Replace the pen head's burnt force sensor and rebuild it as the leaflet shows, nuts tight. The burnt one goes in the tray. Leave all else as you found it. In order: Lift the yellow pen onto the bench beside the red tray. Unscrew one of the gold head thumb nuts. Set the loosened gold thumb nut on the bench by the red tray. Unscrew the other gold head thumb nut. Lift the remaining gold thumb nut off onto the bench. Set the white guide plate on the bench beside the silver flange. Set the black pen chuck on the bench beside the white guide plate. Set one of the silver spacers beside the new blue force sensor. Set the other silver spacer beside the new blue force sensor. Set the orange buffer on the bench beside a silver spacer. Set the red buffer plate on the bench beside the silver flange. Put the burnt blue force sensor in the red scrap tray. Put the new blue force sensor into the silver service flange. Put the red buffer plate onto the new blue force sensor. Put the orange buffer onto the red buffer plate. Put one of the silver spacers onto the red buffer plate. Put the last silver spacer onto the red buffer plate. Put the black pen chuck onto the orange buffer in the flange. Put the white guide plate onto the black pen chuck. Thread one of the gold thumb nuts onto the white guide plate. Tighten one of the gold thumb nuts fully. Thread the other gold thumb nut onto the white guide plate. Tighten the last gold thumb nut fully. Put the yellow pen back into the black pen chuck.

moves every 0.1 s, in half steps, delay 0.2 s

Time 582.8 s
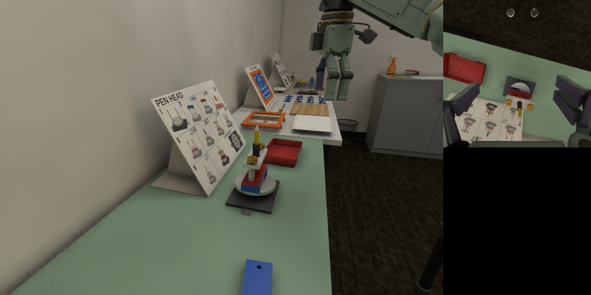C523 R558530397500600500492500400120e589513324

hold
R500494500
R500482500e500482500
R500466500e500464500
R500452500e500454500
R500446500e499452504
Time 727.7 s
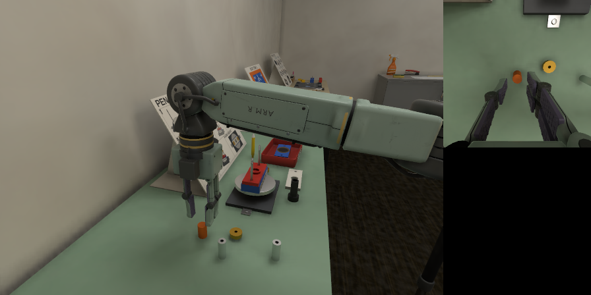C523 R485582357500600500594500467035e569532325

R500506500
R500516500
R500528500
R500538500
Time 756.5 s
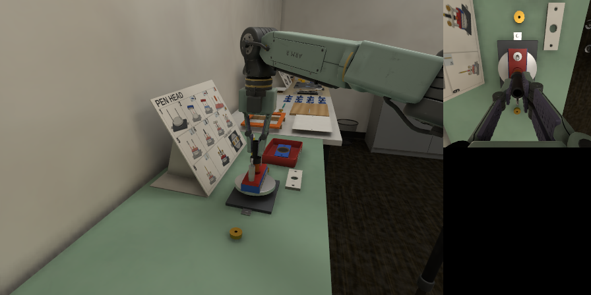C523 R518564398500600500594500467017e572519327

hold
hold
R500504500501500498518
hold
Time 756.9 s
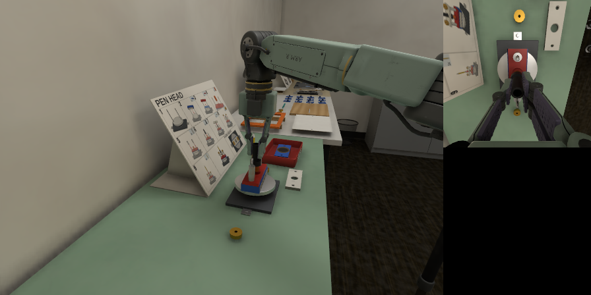C523 R518565398500600500594500467017e572519327

hold
hold
hold
hold
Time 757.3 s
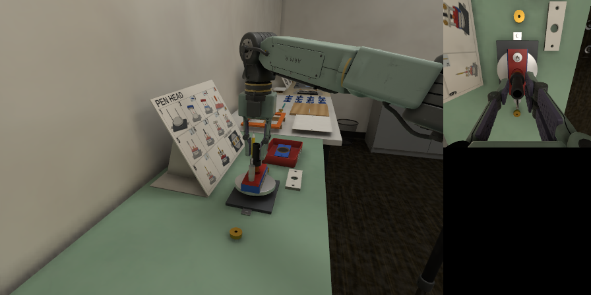C523 R518565398500600500594500467035e572519326

R500490500
R500474500
R502452501
R506430505
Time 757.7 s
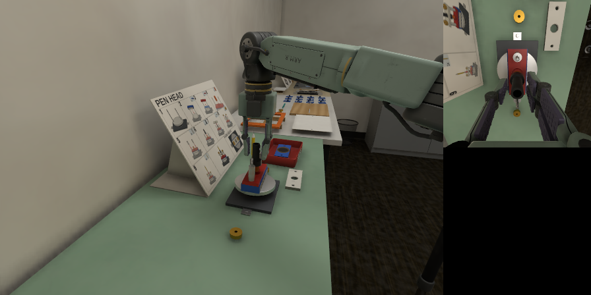C523 R518565398500600500594500467035e572519327

R525432513499500502521
R550456527
R573488539
R587514547
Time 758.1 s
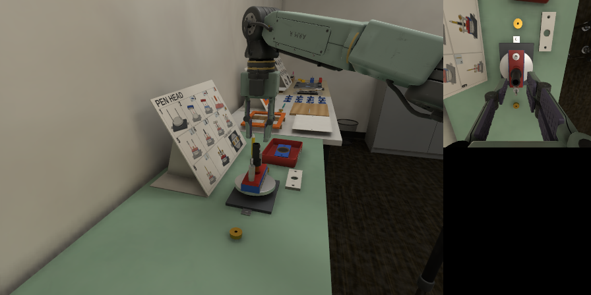C523 R522551400499600500594501467038e574511329

R589538548
R581560542
R567580534
R550594527
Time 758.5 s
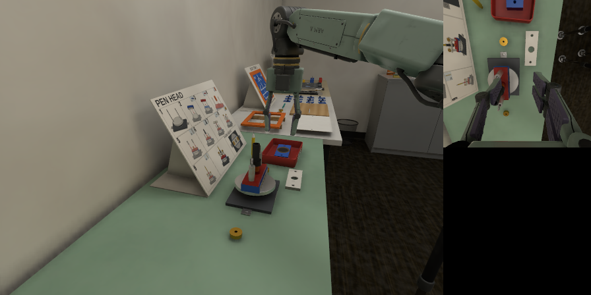C523 R540555410499600499594501467056e574511328

R535602521
R522604511
R514592505501500498500
R506562502
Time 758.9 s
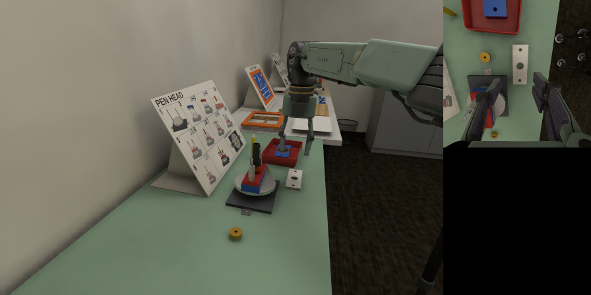C523 R550576415499600499594500467056e571519328

R502536501
hold
R500502500
hold
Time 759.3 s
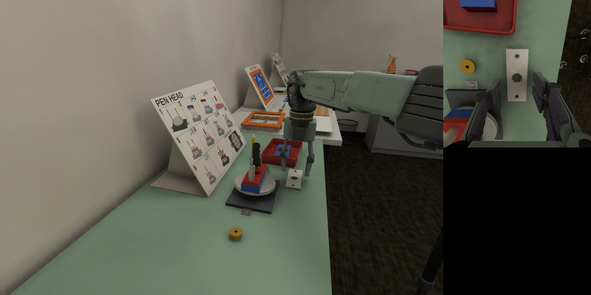C523 R551588416500600500594500467056e570523328

hold
R500514500
R500528500
R500532500
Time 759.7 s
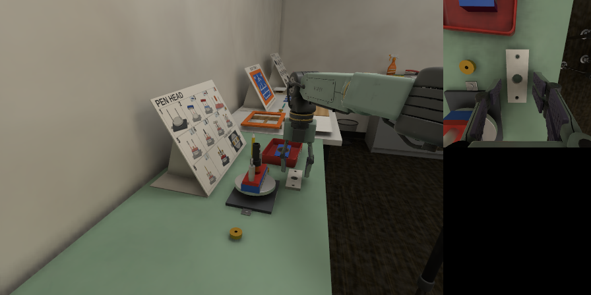C523 R551589416500600500594500467056e570523327

R500526500
R502514501
R500504500
hold
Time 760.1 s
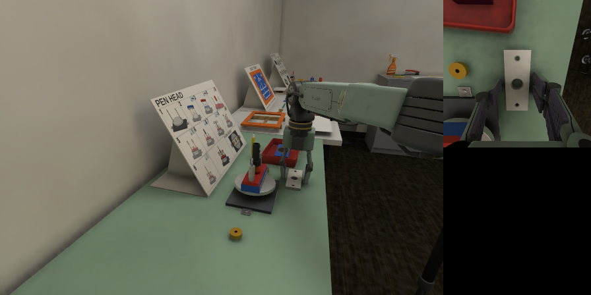C523 R551595416500600500595500467056e569526328

R501500498500500500460
R500500500500500500460
R500500500500500500460
R500500500500500500460
R500500500500500500460
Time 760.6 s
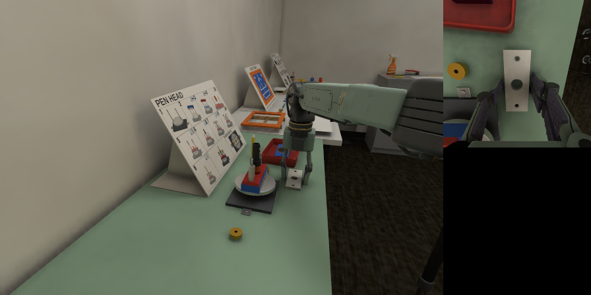C523 R551595416500600500594500467045e569526327

R500500500500500500490
R500500500500500500490
R500500500500500500490
hold
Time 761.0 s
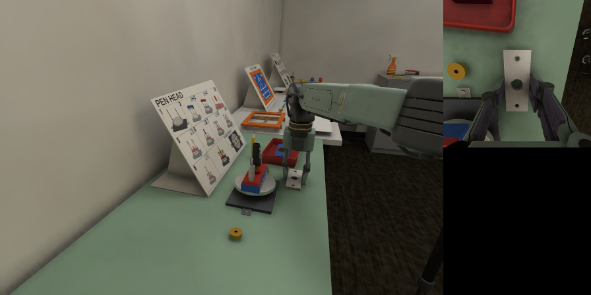C523 R551595416500600500594500467041e569526327

hold
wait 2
R500484500
R498466499
R497436498
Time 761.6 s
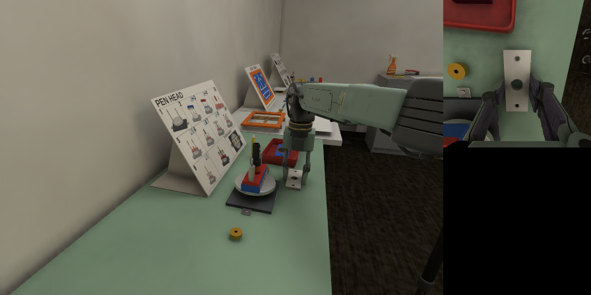C523 R551594416500600500594500467041e569526327

R492414497
R488400493
R480400490
R469404485
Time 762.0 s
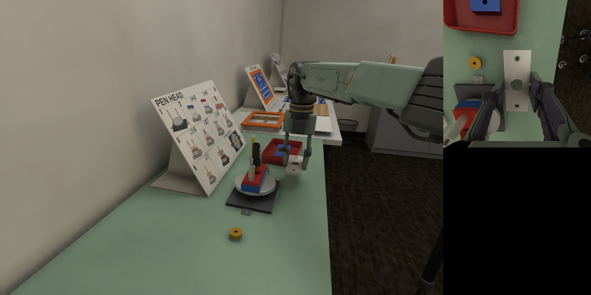C523 R550576415500600500594500467041e572518327

R459408477
R444422468
R429436462
R418452456
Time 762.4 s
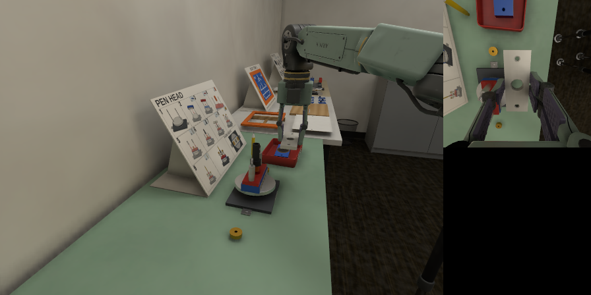C523 R543559411500600500594500467041e574512327

R416468455
R425490460
R436508465
R463524480
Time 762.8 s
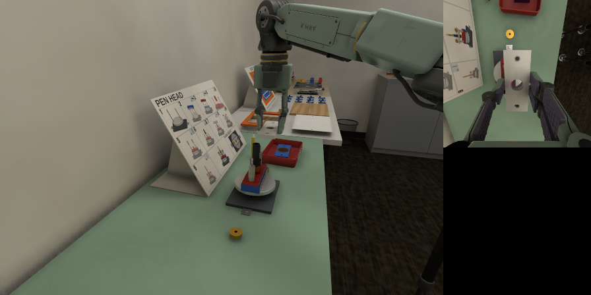C523 R524549401501600500594499467041e574511329

R482530491
R494522498
hold
hold
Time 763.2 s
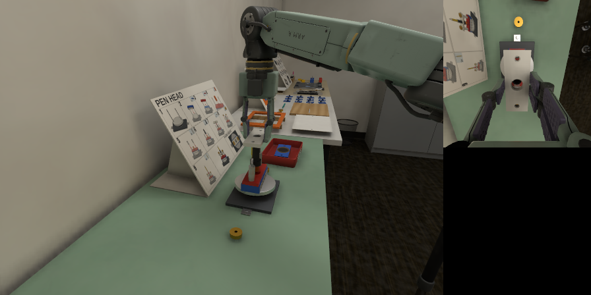C523 R518554398500600500594500467041e572514329

hold
R500506500
R502514501
R502522501
R500524500
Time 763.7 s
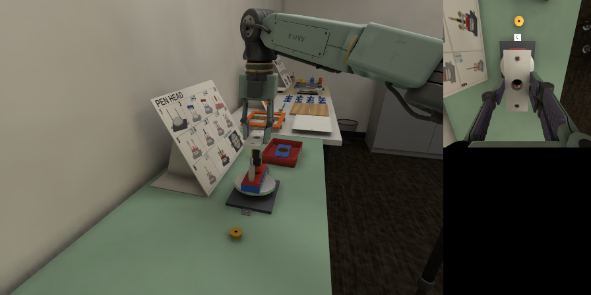C523 R518555398500600500594500467041e572515328

R498526499
R500528500
R500530500
R500528500
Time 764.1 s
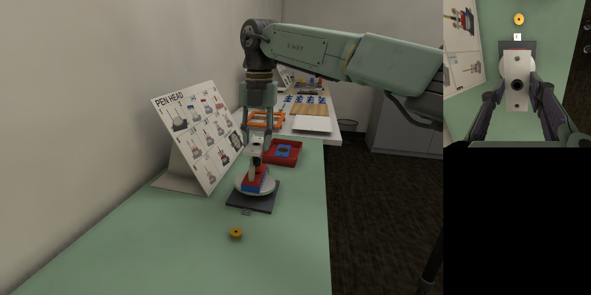C523 R518561398500600500594500467041e572518327

R500524500
R500520500
R500512500
hold
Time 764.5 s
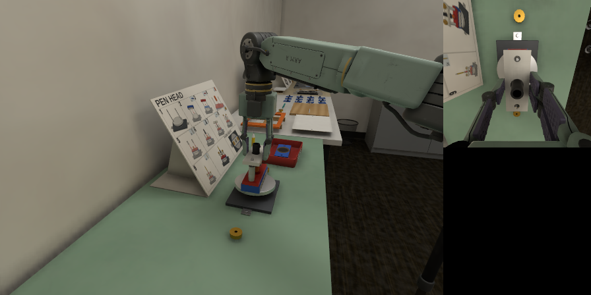C523 R518566398500600500594500467041e572520326

hold
R500502500500500500512
hold
hold
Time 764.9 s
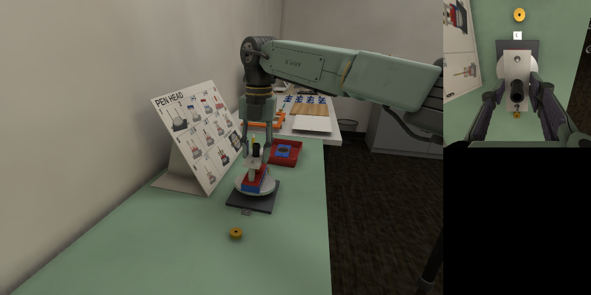C523 R518567398500600500594500467041e571520326

hold
R500490500
R500476500
R500454500
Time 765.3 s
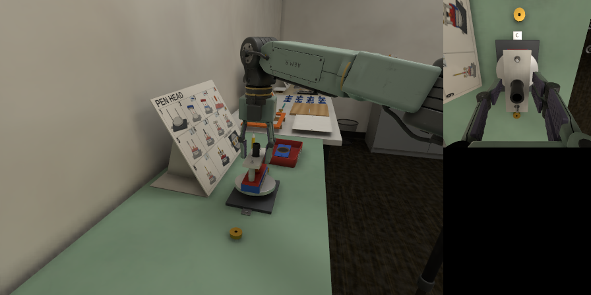C523 R519568398500600500594500467054e572520326

R500428497
R497418488500500500488
R491430476
R485464459
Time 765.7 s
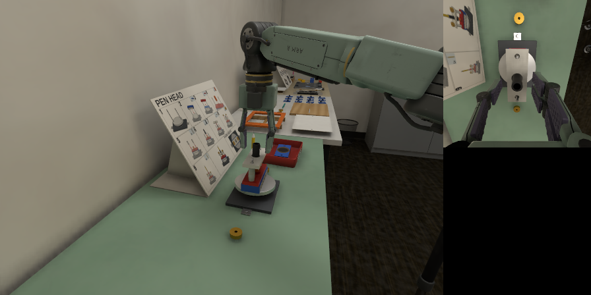C523 R518555397500600500594500467054e573514328

R479506442
R476540432
R474562428
R476572432
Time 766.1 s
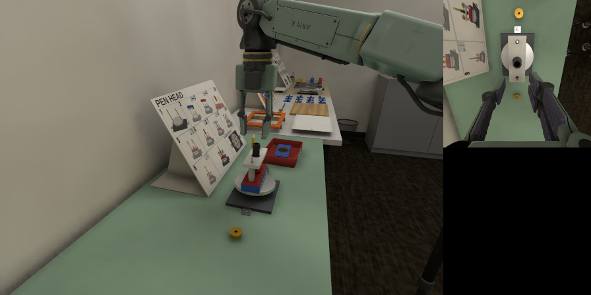C523 R515551387500600500594500467041e576515323

R476576432
R476574432
R476574432
R477574433
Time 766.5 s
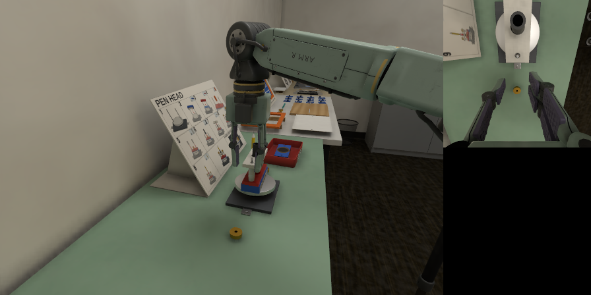C523 R509566372500600500594500467041e578524316

R476572438
R481560451
R490544470
R496526485
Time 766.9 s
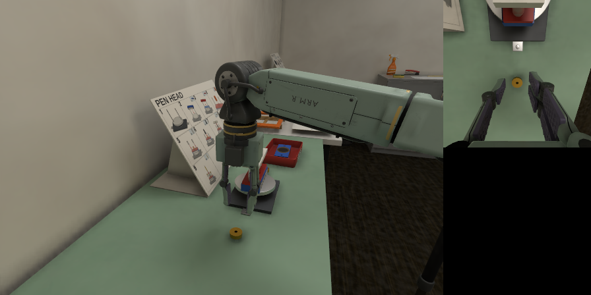C523 R504582359500600500594500467041e581532311

hold
R500502500
hold
hold
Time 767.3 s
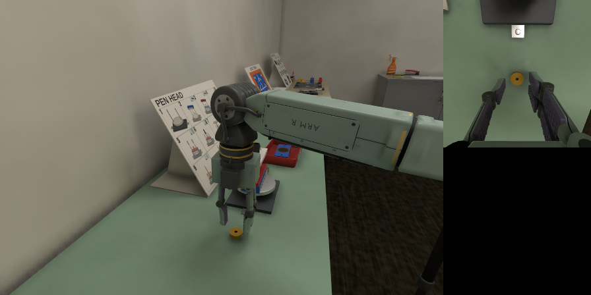C523 R504587356500600500594500467042e581534310

R499514502
R499530502
R500536500
R500530500
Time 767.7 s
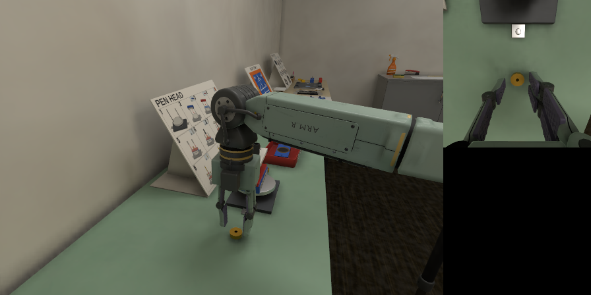C523 R503590356500600500594500467041e581535310

R500516500
hold
R500500500
R500500500500500500460
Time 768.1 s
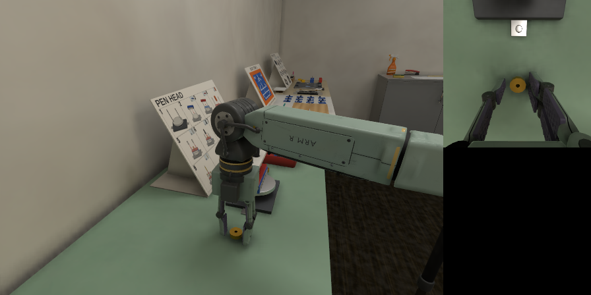C523 R503594356500600500594500467042e581537309

R500500500500500500460
R500500500500500500460
hold
hold
hold
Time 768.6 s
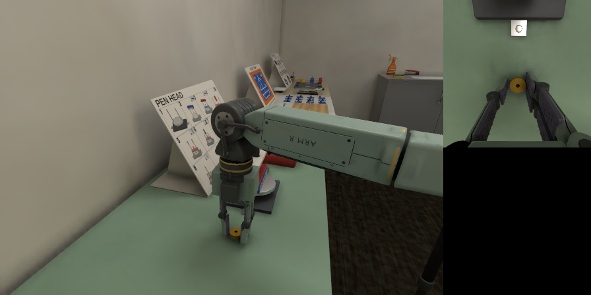C523 R503594356500600500594500467027e581537309

hold
hold
hold
hold
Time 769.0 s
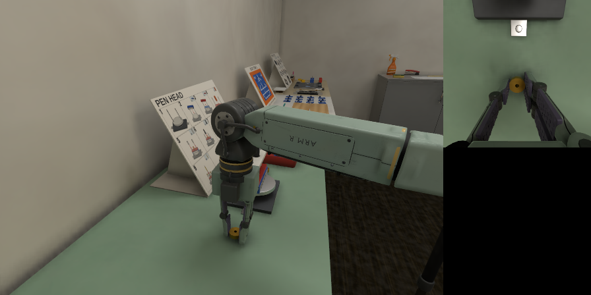C523 R503594356500600500594500467025e581537309

R500484503500494500500
R501468506500482500500
R505450514500452500500
R509442522500420500500
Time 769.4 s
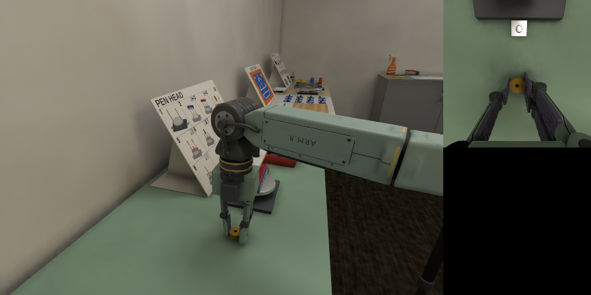C523 R503593356500600500595500469025e581537309

R511442528500404500500
R512450531501398498500
R512456531501394498500
R511456528500392500500
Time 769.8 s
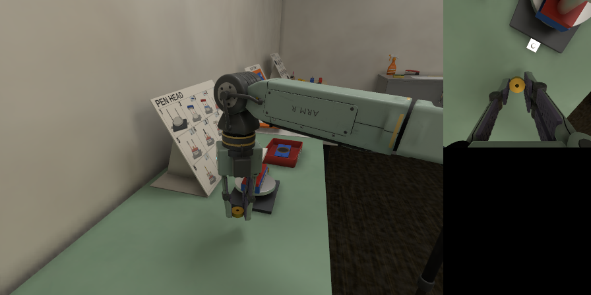C523 R505580361500600500596501530025e581527312

R511456528500394500500
R512454531500392500500
R512456531500392500500
R510456530500392500500
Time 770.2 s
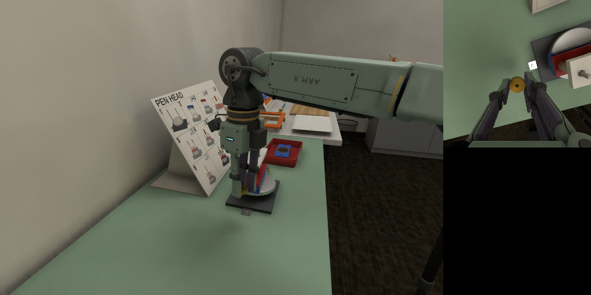C523 R508571368500600500546500589025e581518316

R510456530500394500500e498478516
R512454531500390500500e495482516
R510456530500392500500e494490515
R510454530500394500500e497482518
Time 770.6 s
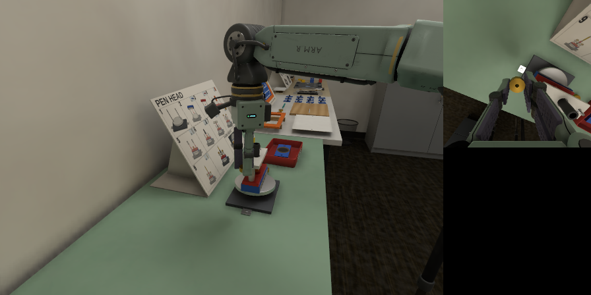C523 R510561374500600500467500594025e581511320

R513458530500394500500e496482519
R512458531500392500500e496480519
R510470530500394500500e494490515
R509488529500398500500e493496512
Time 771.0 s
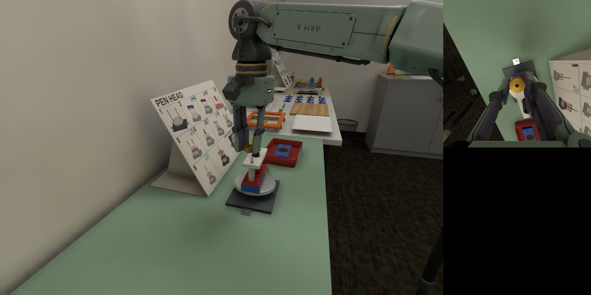C523 R513551381500600500409500542025e580507324

R509522524500416500500e498502503
R507548518500438500500
R503552510503464500500
R500540503503486500500
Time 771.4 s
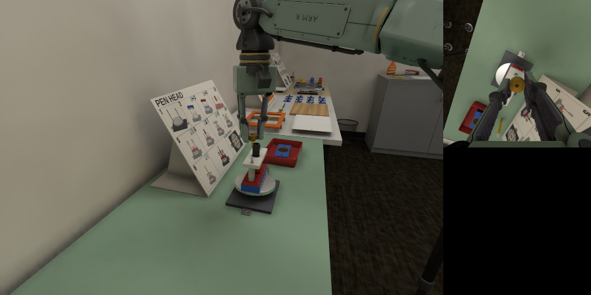C523 R515550386500600499402500480025e579507325

R501522498
hold
R500500500
hold
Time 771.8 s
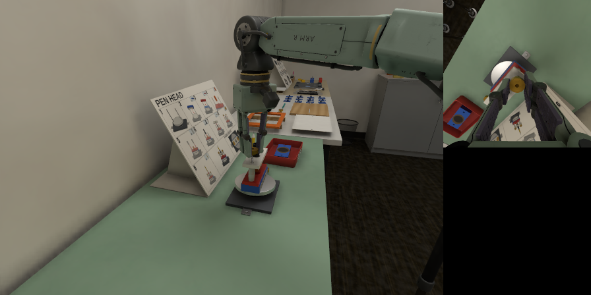C523 R515559387500600500406500465025e579509324

hold
R500506500
R500512500
R500516500
R500516500
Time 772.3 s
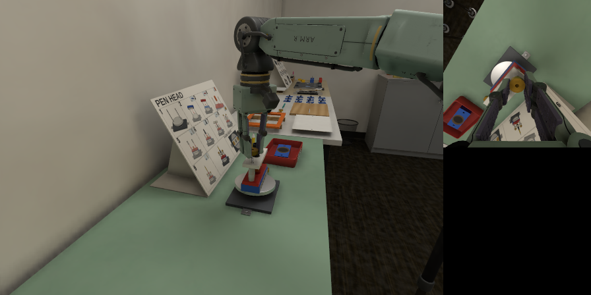C523 R515560387500600500406500465025e578510324

R500514500
R500512500500506500500
R500508500500548500500
R500504500500594500500
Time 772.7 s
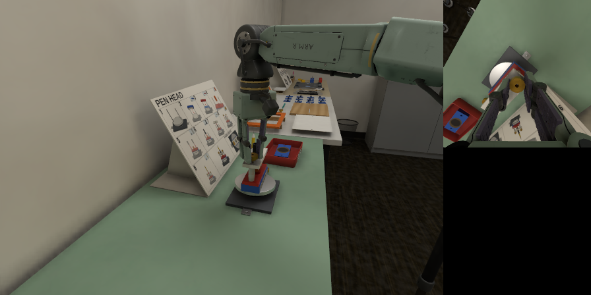C523 R515563387500600500406500465025e578511323

R500502500499616502500
R501502498500620500500
R500502500500622500500e489536494
R498502499500622500500
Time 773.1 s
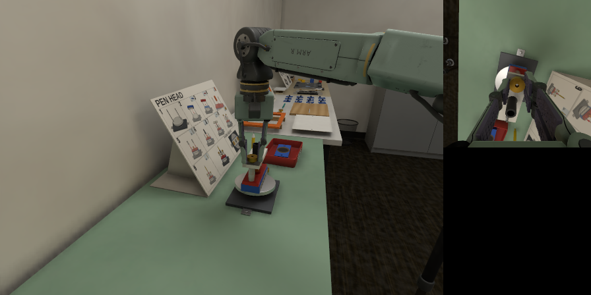C523 R515564387500600500405500532025e576516322

R498502499500620500500
R498502499500622500500
R498502499500622500500e498504499
R498502499500620500500
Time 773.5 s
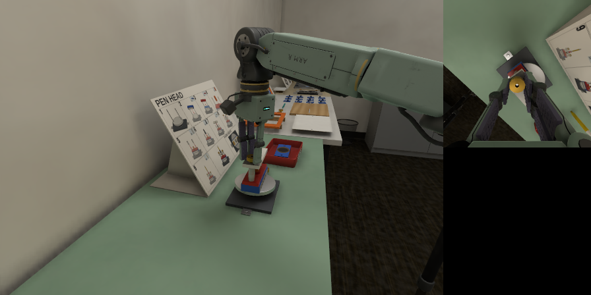C523 R515564387500600500466500594025e574523322

R498502499500622500500
R498502499500620500500e502496501
R497502500500620500500
R497502500500620500500e497506500
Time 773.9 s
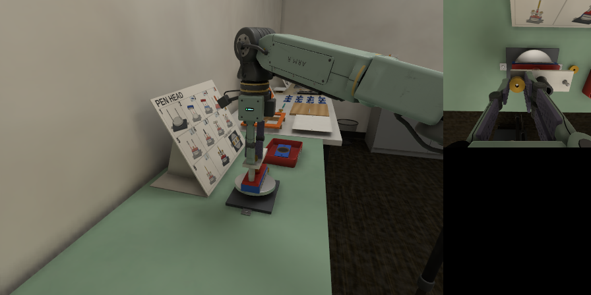C523 R515564387500600500553500585025e574523322

R497502500500622500500e502492501
R497502500500622500500
R497502500500620500500
R497502500500620500500e502494501
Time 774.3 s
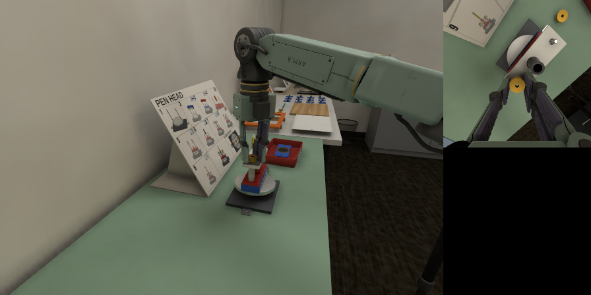C523 R515564387500600500597500523025e574522322

R499502502500618500500
R499502502500620500500e497506500
R499502502500622500500e502492501
R499502502500620500500
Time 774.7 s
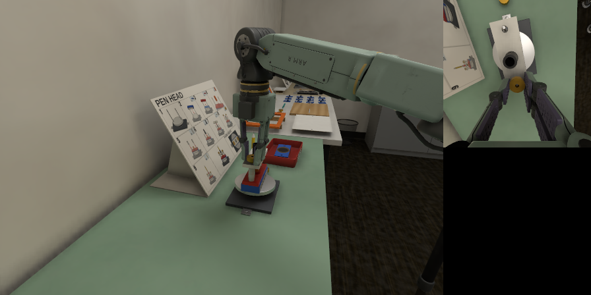C523 R515564387500600500572500430025e574523322

R499502502500620500500e497508500
R499502502500622500500
R499502502500618500500
R500502500500614500500
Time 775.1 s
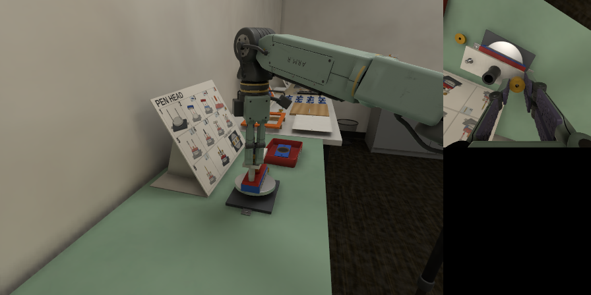C523 R515564387500600500490500400025e573524322

R500502500500572500500
hold
hold
hold
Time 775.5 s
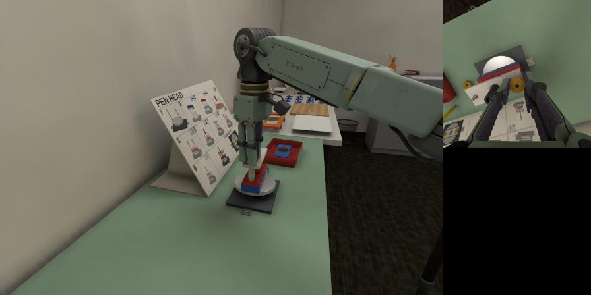C523 R515564387500600500432500427025e572527322

R500502500500500500510
R500502500500500500506
hold
R500500500
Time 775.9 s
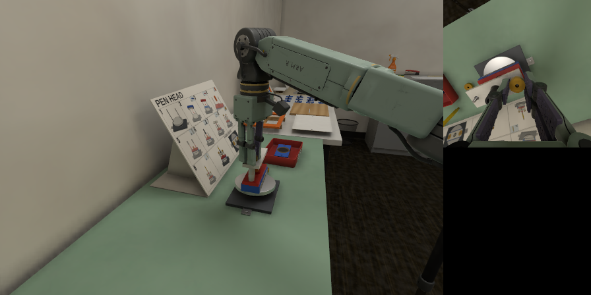C523 R515564387500600500431500427031e572527322

R500500500500472500500e511468498
R499500502500426500500
R500496500500392500500e514458501
R500498500500380500500
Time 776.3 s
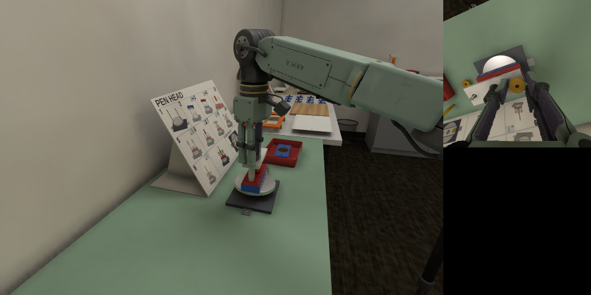C523 R515564387500600500452500412031e574522322

R500500500500380500500e507480500
R500500500500382500500
R499500502500380500500
R498498499500378500500
